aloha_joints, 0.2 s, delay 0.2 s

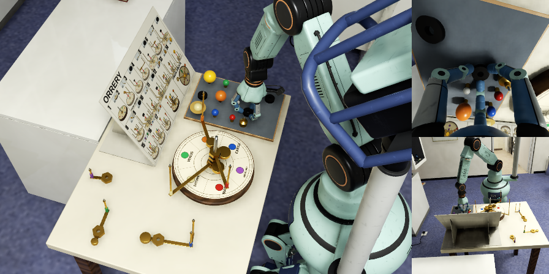R joints 40 38 116 14 21 -130, 308 -288 24, 0 0 -100, 23 97 0, 29, tips 0 -22 146, 20 11 146, -19 11 146. Torso joints 277. Base. Camera 113 698 1265, 19 -54 -82, -92 -38 4
[0.704, 0.661, 2.026, 0.251, 0.362, -2.276, 0.20, 0.000, -0.022, 0.146, 0.020, 0.011, 0.146, -0.019, 0.011, 0.146, 0.277, 0.000, 0.000, 0.000]

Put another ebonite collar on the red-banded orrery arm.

[0.702, 0.564, 2.053, 0.213, 0.432, -2.233, 0.10, 0.000, -0.014, 0.143, 0.010, 0.005, 0.142, -0.010, 0.005, 0.142, 0.277, 0.000, 0.000, 0.000]
